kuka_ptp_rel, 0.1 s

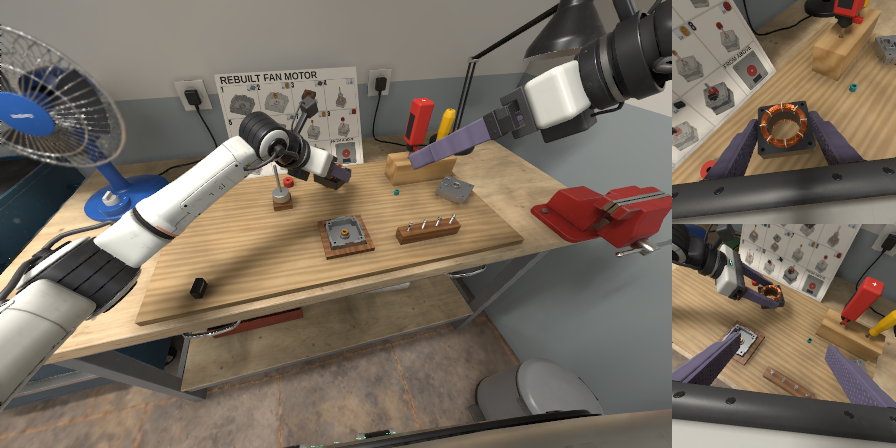R joints 95 74 -62 125 -88 74 24, 474 -233 1151, 61 35 -71, 50 -87 0, 128. L joints 68 12 -59 79 -132 62 17, 663 -65 995, 58 -48 -66, -64 -76 0, 76. Torso joints 358. Base. Camera 151 -10 1328, 69 -9 -72, -12 -99 0

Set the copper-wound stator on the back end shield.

R: PTP_REL {A1 -0.03, A2 -0.03, A3 -0.03, A4 -0.05, A5 -0.03, A6 -0.02, A7 -0.02}
L: PTP_REL {A1 -0.58, A2 1.58, A3 0.42, A4 2.02, A5 3.81, A6 0.01, A7 -3.95}
L: GRIP(65.6)
